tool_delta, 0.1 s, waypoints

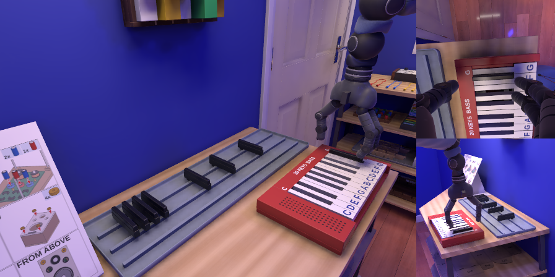R 369 347 685, -2 100 1, 63 2 -78, 102, tips 0 -62 177, 15 63 178, -15 61 178. Base. Camera 438, -1 43 90, 100 3 0

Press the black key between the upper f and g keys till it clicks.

R496466504504500501499t500500500i500498500m500499500 B500500499
